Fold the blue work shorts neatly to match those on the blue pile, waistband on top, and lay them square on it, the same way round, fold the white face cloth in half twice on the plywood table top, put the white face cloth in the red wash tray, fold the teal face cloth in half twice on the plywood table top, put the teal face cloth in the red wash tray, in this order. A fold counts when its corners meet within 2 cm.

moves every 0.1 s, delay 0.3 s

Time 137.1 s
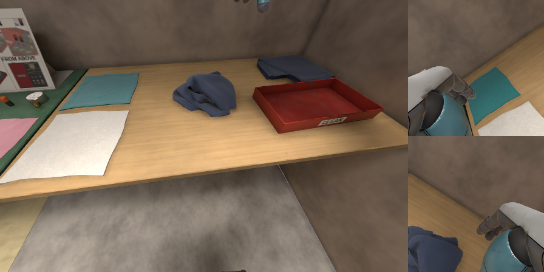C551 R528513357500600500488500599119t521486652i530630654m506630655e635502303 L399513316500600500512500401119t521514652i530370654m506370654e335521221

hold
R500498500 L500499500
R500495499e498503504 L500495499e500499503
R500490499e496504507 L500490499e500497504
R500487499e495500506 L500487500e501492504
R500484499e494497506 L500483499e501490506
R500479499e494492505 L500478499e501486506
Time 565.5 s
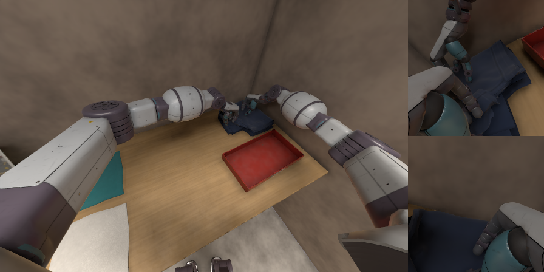C551 R576665441469595493469497595014t523535653i523583655m509554591e625596312 L545658411504600504421505438034t521470654i530415655m506416654e432579329

L512487507500505500500e514492504
L513489508500505500500e517496504
L513493508499505500500e518500503
R500505500 L511495508500504500500
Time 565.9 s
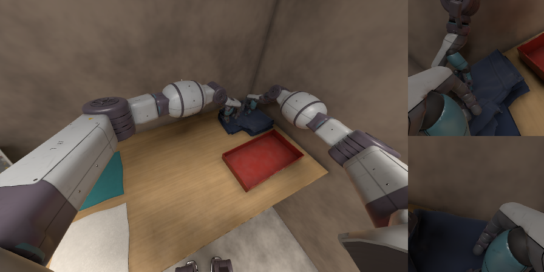C551 R576665441469595493469497595014t523535653i523583655m509554591e625596312 L547652412505600503417506445040t521472653i530412655m506412654e433577330

L508496507500502500500
R500504500 L505499504500501500500
L501501502
hold
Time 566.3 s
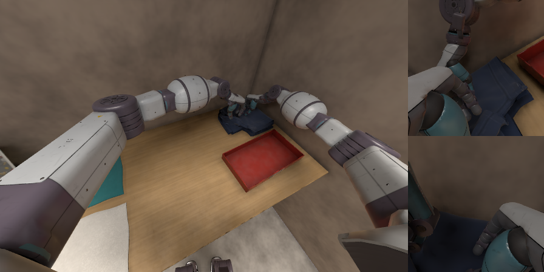C551 R575665441469595493469497595014t523534653i523583655m509554591e625596312 L552648415505600502413505450040t521473653i530412655m506412654e440576331

hold
hold
hold
hold
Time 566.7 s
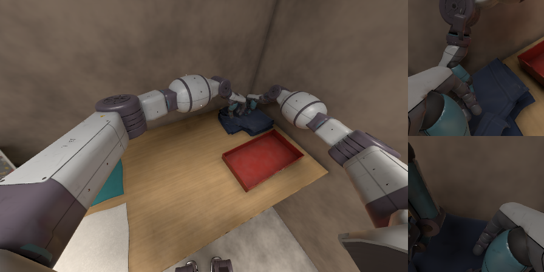C551 R576665441469595493469497595014t523534653i523583655m509554591e625596312 L553648416505600502413505451040t521473653i530412655m506412654e442576331

L500502501
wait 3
L502501501500499500500t500498500i500502500m500502500
L503501502500498499500i500501500m501500500
L504501502501497499500t500495499i499503499m500501499
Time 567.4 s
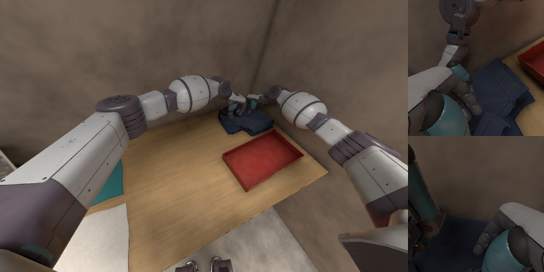C551 R575665441469595493469497595014t523534653i523583655m509554591e625596312 L553648416505600502413505451040t521473653i530412655m506412654e442576331

L505502502501496499500t500499500i500502500m500501500
L506503502501494498500i500501500m499500500
L507504502501494498500t500497500i500502500m500501500
L507504502502494498500t500494499i500503499m500502500
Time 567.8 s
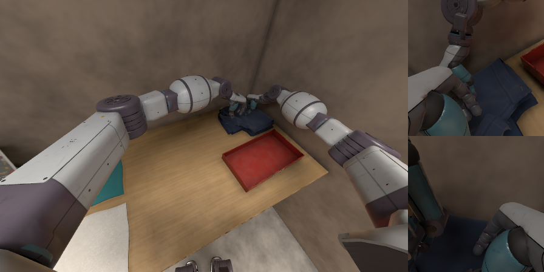C551 R575665441469595493469497595014t523534653i523583655m509554591e625596312 L554648416506600503415506448035t521469653i530414654m506413654e442576331

L507504502502494499500t500499500i500501500
L506505502502494499500t500499500i500501500m500501500
L506505502501494498500t500502501i500499501e502498500
L505505502501494498500m500501500
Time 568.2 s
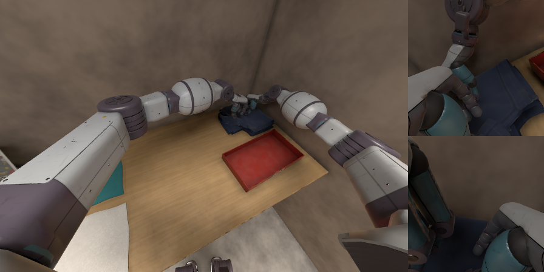C551 R575665441469595493469497595014t523534653i523583655m509554591e625596312 L557650417508600506420510441030t522466653i530416654m506414654e443576331

L505505502502494498500
R500504499 L505507501502494498500
L505506502502493498500
R500504500 L504506502502493499500
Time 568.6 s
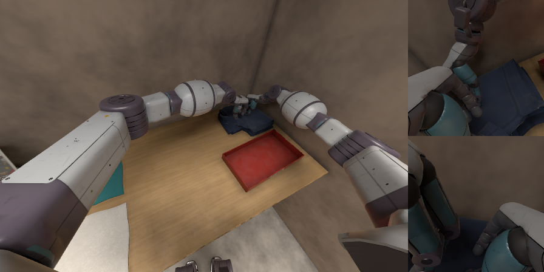C551 R575665441469595493469497595014t523534653i523583655m509554591e625596312 L560651418510599508426513434032t521468653i530415655m506415654e444576331

Rt499500500 L504507502501494499500
L504508501501495499500
L503507501502495499500
L502506501502496499500
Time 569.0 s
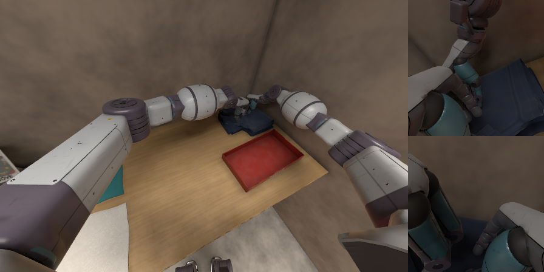C551 R575665441469595493469497595014t523535653i523583655m509554591e625596312 L562654419511599512433516428032t521468654i530415655m506416654e445578330

L501504501501497499500
L501503501
hold
hold
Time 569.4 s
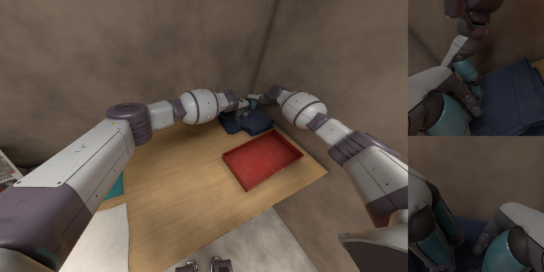C551 R575665441469595493469497595014t523535653i523583655m509554591e625596312 L563656419512598514438519424032t521468654i530415655m506416654e446582329

hold
L500503500
L500505500
L500506500
L500506500
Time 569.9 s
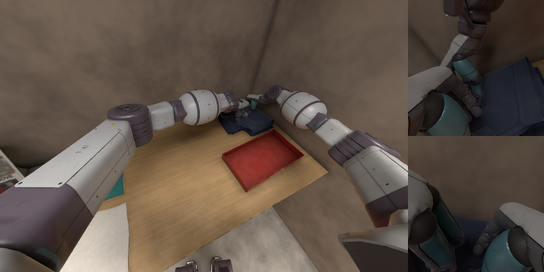C551 R575665441469595493469497595014t523535653i523583655m509554591e625596312 L563657419512598515439519423032t521468654i530415655m506416654e446583329

L500506500
L500506501
L500506501
L500506501500500501500
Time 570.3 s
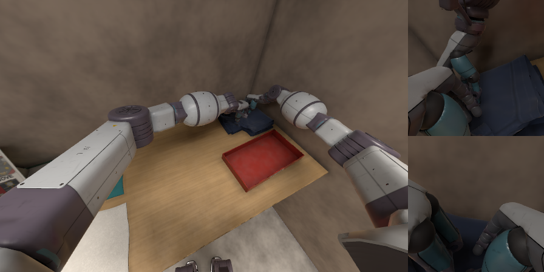C551 R575665441469595493469497595014t523535653i523583655m509554591e625596312 L563659419512598515439519423032t521468654i530415655m506416654e447584329

L500506500
L501506500e502500500
L501506500t500501500e501500500
L500499501e499501500
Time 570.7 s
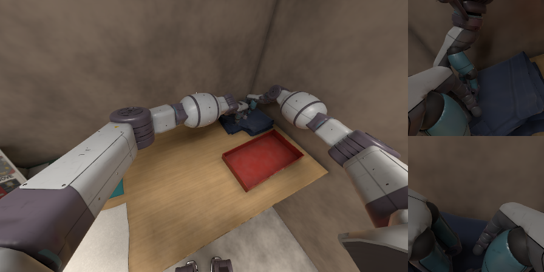C551 R575665441469595493469497595014t523535653i523583655m509554591e625596312 L563661419512598515439519423032t521468654i530415655m506416654e447585328

hold
hold
Lt500500499
hold
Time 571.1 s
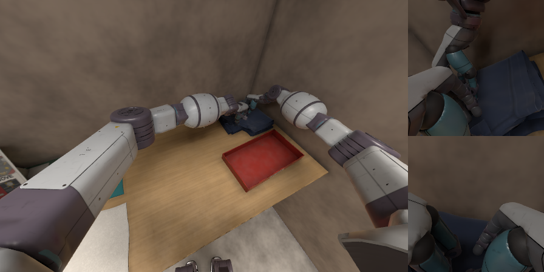C551 R575665441469595493469497595014t523535653i523583655m509554591e625596312 L563661419511598515438518423032t521468653i530415655m506416654e448585328

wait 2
L501501501t500499501i500504500m500502501
Lt500497501i500506500m500504501
Li500506499m500505500
Lt500495500i500507500m500506500
Lt500494500m500506500
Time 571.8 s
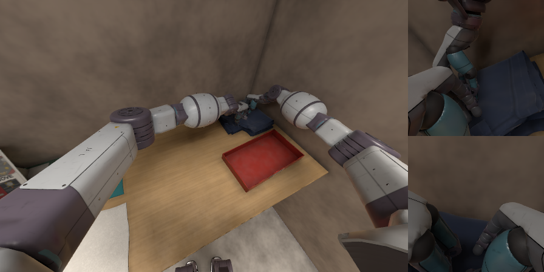C551 R575665441469595493469497595014t523535653i523583655m509554591e625596312 L563661419511598515439519423032t521468653i530416655m506416654e448585328

Lt500494500i500505500m500505500
Lt500494500i500506500m500506500
Lt500494500i500506500m500506500
Lt500493500i500506500m500506500
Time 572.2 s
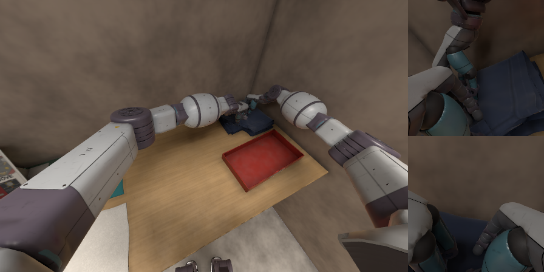C551 R575665441469595493469497595014t523535653i523583655m509554591e625596312 L563661419511598515439519423020t521464654i530424655m506423655e448585328

Lt500492499i500507499m500507499
Lt500491499i500507499m500507499
Lt500496499i500507499m500508499
Lt499496499i500504500m500503499
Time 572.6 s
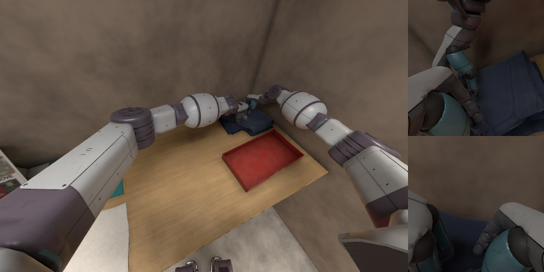C551 R575665441469595493469497595014t523535653i523583655m509554591e625596312 L563661419511598515438519423009t522460654i530431655m506429656e448585328

Lt499491498i500504499m501505498
Lt500488497i499506498m501505497
Lt500486496i499507497
Li499508497m500505498
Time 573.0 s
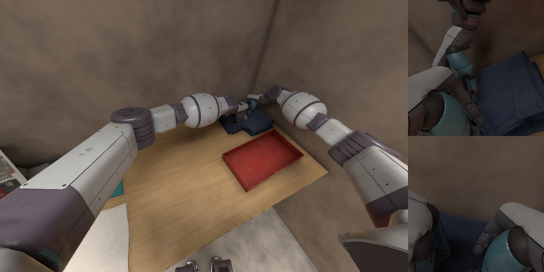C551 R575665441469595493469497595014t523535653i523583655m509554591e625596312 L563661419511598515438519423001t522456654i530436655m505434656e448585328

Lm500504498
hold
hold
hold
hold
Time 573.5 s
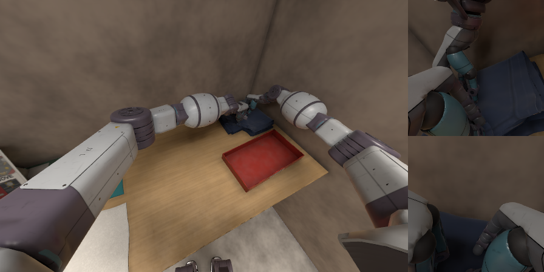C551 R575665441469595493469497595014t523535653i523583655m509554591e625596312 L563661419511598515438519423000t522453654i530435655m506437654e448585328

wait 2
L500500500
L500499500
L499498500500501499500
L499497500500502499500
L498495500501503500500
L498495499
L498495499500502500500
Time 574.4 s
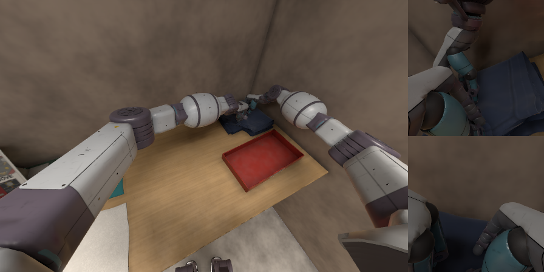C551 R575665441469595493469497595014t523535653i523583655m509554591e625596312 L563661418512598515438519424000t522453654i530435655m506438654e447585328

L499495499500503499500
L498495499500503499500
L498496498500503500500
L499496498500503500500
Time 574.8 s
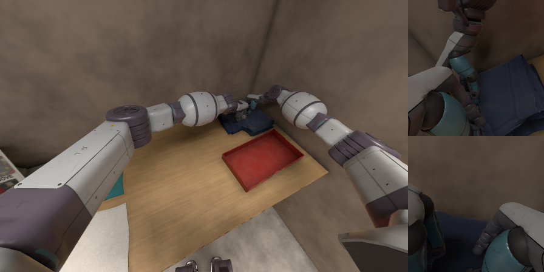C551 R575665441469595493469497595014t523535653i523583655m509554591e625596312 L562658418513598515436520426000t522453654i530435655m506438654e445584329

L499496498500503499500
L498497499500503499500
L497497499500504500500
L497499499500504500500
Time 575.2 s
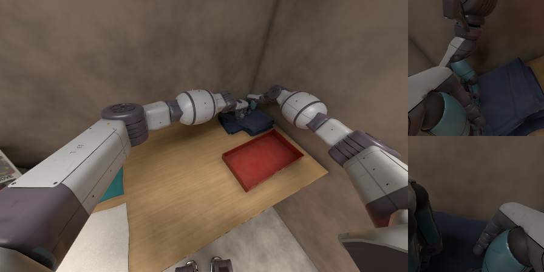C551 R576665441469595493469497595014t523535653i523583655m509554591e625596312 L561656417514598515433520429000t522453654i530435655m506438654e442582329

L498500499500503499500
L498501498500503498500
L498501498501503499500
L497501498501503499500
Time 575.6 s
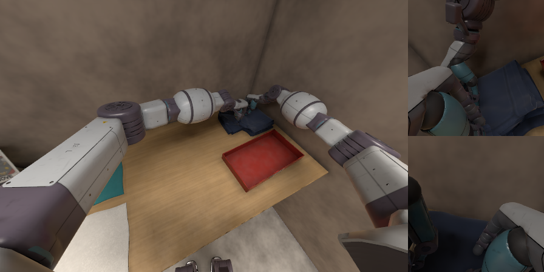C551 R575665441469595493469497595014t523535653i523583655m509554591e625596312 L560655416515598515429521433000t522453654i530435655m506438653e440580329

L497501498501503499500
L497501499501503499500
L498501498500504499500e496495501
L498500498500504499500e496495501
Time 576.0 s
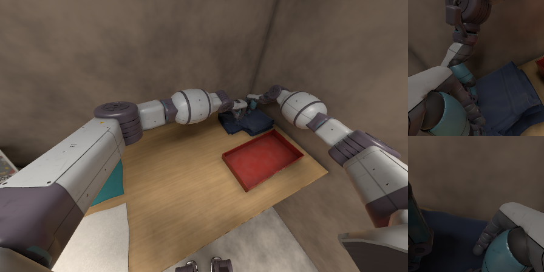C551 R575665441469595493469497595014t523535653i523583655m509554591e625596312 L560655415518597515427523436000t522453654i530435655m506438653e438581329

L497500499501503499500e495497500
L497501498501503498500
L497501498500503498500
L497501498500503499500
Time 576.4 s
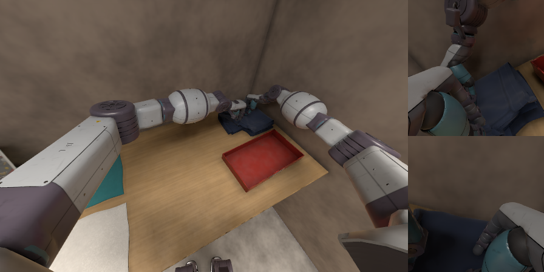C551 R575665441469595493469497595014t523535653i523583655m509554591e625596312 L558655414520597515424525440000t522453654i530435655m506438653e436579329

L497501499501503499500
L497501499501503499500
L497501498500503499500
L498500498500504499500
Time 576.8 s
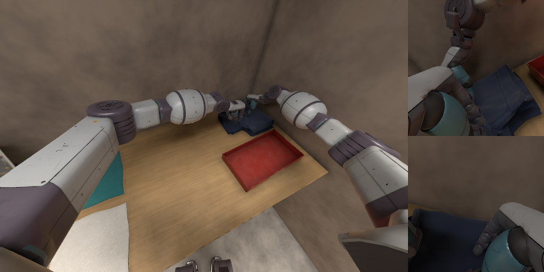C551 R576665441469595493469497595014t523535653i523583655m509554591e625596312 L557655413522596515422527444000t522453654i530435655m506438653e434579329

L498501499501504499500
L497501499501503499500
L497501498501503499500
L497501498501503498500
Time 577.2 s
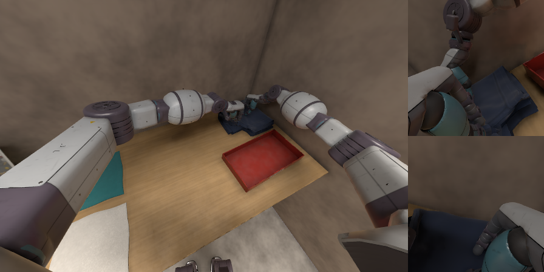C551 R575665441469595493469497595014t523535653i523583655m509554591e625596312 L556655413524596515419529448000t522453654i530435655m506438653e432580328

L497501499500503498500e495503498
L496501499500503498500e496504498
L497501499501503498500e496507496
L497503498501503498500
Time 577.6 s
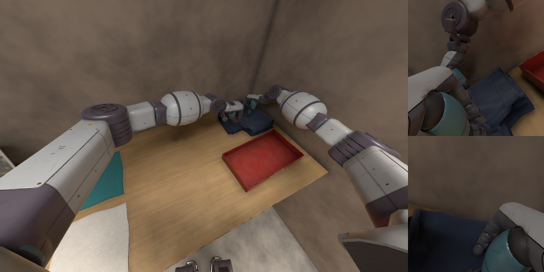C551 R575665441469595493469497595014t523535653i523583655m509554591e625596312 L555655412527595516418531453000t522453654i530435655m506438653e430582327

L497503498501503498500
L497504499501503498500
L497504499
L497505499500502498500
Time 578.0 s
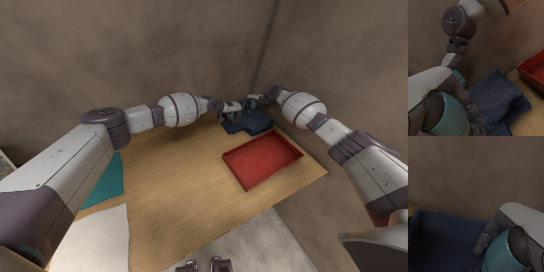C551 R575665441469595493469497595014t523535653i523583655m509554591e625596312 L554655411530594516417534457000t522453654i530435655m506438653e428584326

L497503499501503498500
L496506498501503498500
L497504499501503498500
L497505499501503498500
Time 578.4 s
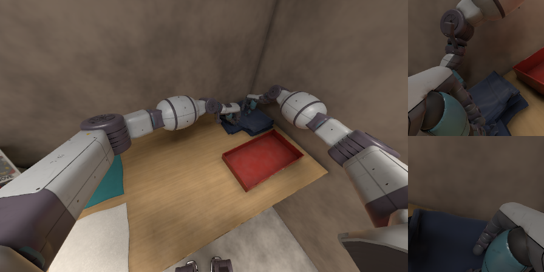C551 R575665441469595493469497595014t523535653i523583655m509554591e625596312 L553656410533593516416537460000t522453654i530435655m506438653e426589324

L498504499
L498504499500502499500
hold
L500502500
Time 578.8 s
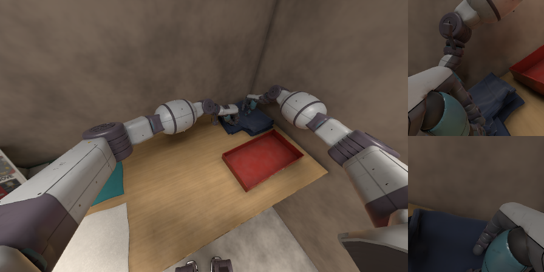C551 R575665441469595493469497595014t523535653i523583655m509554591e625596312 L551658409537592516415540465000t522453654i530435655m506438653e426596321

hold
hold
hold
hold
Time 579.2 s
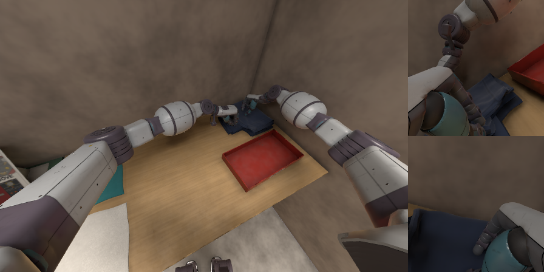C551 R575665441469595493469497595014t523535653i523583655m509554591e625596312 L551659409538591515415541466000t522453654i530435655m506438653e426598320

L499501501
L499502500
L498503500
L497504500
L497504500
L497504499501501500500
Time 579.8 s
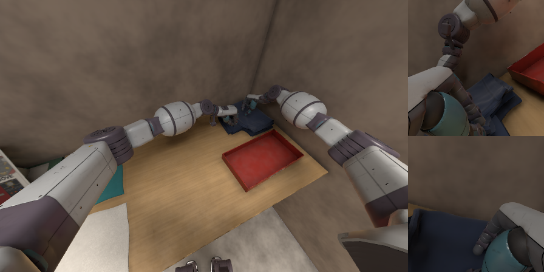C551 R575665441469595493469497595014t523535653i523583655m509554591e625596312 L551659409538591515415541466000t522453654i530435655m506438653e426598319

L496504499
L496504499
L496504500
L496504500
